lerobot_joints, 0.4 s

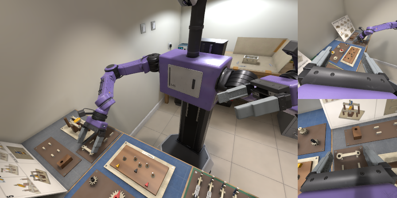R joints 77 51 97 105 25 65 38, 645 -167 42, 74 15 -66, 20 -98 0, 94. L joints 141 113 82 136 105 72 -52, 380 276 326, 65 -69 -32, -76 -57 -29, 94. Torso joints 647. Base. Camera 705 318 537, -57 -59 -57, -68 73 -7
{"right_j1.pos": 76.8, "right_j2.pos": 50.8, "right_j3.pos": 96.6, "right_j4.pos": 105.3, "right_j5.pos": 24.9, "right_j6.pos": 65.0, "right_j7.pos": 38.1, "right_grip.pos": 100, "left_j1.pos": 141.2, "left_j2.pos": 112.7, "left_j3.pos": 82.2, "left_j4.pos": 135.7, "left_j5.pos": 105.5, "left_j6.pos": 72.1, "left_j7.pos": -51.7, "left_grip.pos": 100, "t1.pos": 647.1, "forward.pos": 0.0, "left.pos": 0.0, "turn_left.pos": 0.0}

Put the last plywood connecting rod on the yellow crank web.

{"right_j1.pos": 73.9, "right_j2.pos": 49.2, "right_j3.pos": 97.8, "right_j4.pos": 102.9, "right_j5.pos": 23.3, "right_j6.pos": 63.4, "right_j7.pos": 38.1, "right_grip.pos": 100, "left_j1.pos": 141.1, "left_j2.pos": 113.1, "left_j3.pos": 82.0, "left_j4.pos": 136.0, "left_j5.pos": 105.5, "left_j6.pos": 71.9, "left_j7.pos": -51.9, "left_grip.pos": 100, "t1.pos": 649.3, "forward.pos": 0.0, "left.pos": 0.0, "turn_left.pos": 0.0}
